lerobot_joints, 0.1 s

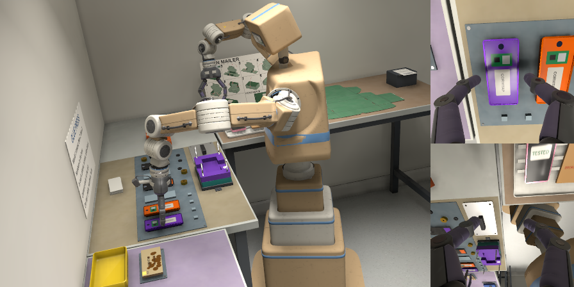R joints 143 43 -124 104 -73 44 -45, 372 -286 185, -6 23 -97, -97 -24 0, 68, tips 0 -43 146, 0 42 147. L joints 124 53 -131 91 -69 12 -125, 437 453 40, 11 4 -99, 34 -94 0, 68, tips 0 42 146, 0 -42 147. Torso joints 396. Base. Camera -49 1670 810, 20 -90 -39, -98 -17 -12
{"right_j1.pos": 143.0, "right_j2.pos": 42.8, "right_j3.pos": -124.4, "right_j4.pos": 103.5, "right_j5.pos": -73.4, "right_j6.pos": 44.3, "right_j7.pos": -45.1, "right_grip.pos": 54, "right_thumb_x.pos": 0.0, "right_thumb_y.pos": -43.0, "right_thumb_z.pos": 145.8, "right_index_x.pos": 0.0, "right_index_y.pos": 41.8, "right_index_z.pos": 146.7, "left_j1.pos": 123.9, "left_j2.pos": 52.9, "left_j3.pos": -131.3, "left_j4.pos": 91.0, "left_j5.pos": -69.3, "left_j6.pos": 11.9, "left_j7.pos": -124.8, "left_grip.pos": 54, "left_thumb_x.pos": 0.0, "left_thumb_y.pos": 42.5, "left_thumb_z.pos": 146.0, "left_index_x.pos": 0.0, "left_index_y.pos": -41.9, "left_index_z.pos": 146.7, "t1.pos": 396.4, "forward.pos": 0.0, "left.pos": 0.0, "turn_left.pos": 0.0}

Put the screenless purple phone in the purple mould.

{"right_j1.pos": 143.0, "right_j2.pos": 42.8, "right_j3.pos": -124.4, "right_j4.pos": 103.5, "right_j5.pos": -73.4, "right_j6.pos": 44.3, "right_j7.pos": -45.1, "right_grip.pos": 54, "right_thumb_x.pos": 0.0, "right_thumb_y.pos": -42.9, "right_thumb_z.pos": 145.9, "right_index_x.pos": 0.0, "right_index_y.pos": 42.2, "right_index_z.pos": 146.7, "left_j1.pos": 123.8, "left_j2.pos": 52.6, "left_j3.pos": -131.1, "left_j4.pos": 91.2, "left_j5.pos": -69.3, "left_j6.pos": 11.9, "left_j7.pos": -124.3, "left_grip.pos": 54, "left_thumb_x.pos": 0.0, "left_thumb_y.pos": 42.6, "left_thumb_z.pos": 146.0, "left_index_x.pos": 0.0, "left_index_y.pos": -42.2, "left_index_z.pos": 146.7, "t1.pos": 396.4, "forward.pos": 0.0, "left.pos": -0.1, "turn_left.pos": 0.0}
